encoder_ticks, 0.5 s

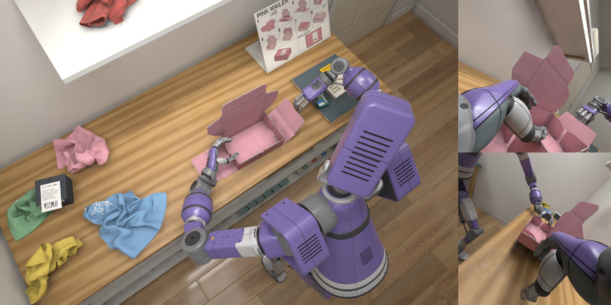R joints 63 59 -31 84 108 -86 -75, 469 -298 919, 1 14 -99, 6 99 14, 69, tips 15 5 125, 21 89 125, 4 89 125, -12 90 121. L joints 70 54 -81 87 24 38 102, 492 88 906, -10 -98 -19, -94 16 -31, 49, tips 19 -18 124, 21 -82 125, 4 -82 125, -10 -85 121. Torso joints 433. Base. Camera 31 455 2212, 32 -24 -92, -57 -82 2
2764,2721,1697,3003,3278,1073,1194,69,15,5,125,21,89,125,4,89,125,-12,90,121,2842,2660,1122,3036,2319,2481,3209,49,19,-18,124,21,-82,125,4,-82,125,-10,-85,121,433,0,0,2048

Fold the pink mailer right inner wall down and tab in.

2806,2645,1684,3131,3244,1128,1376,70,15,4,125,21,89,126,4,90,125,-12,89,121,2837,2658,1120,3031,2320,2482,3210,54,15,-13,124,21,-82,125,4,-81,125,-12,-83,121,433,0,0,2048
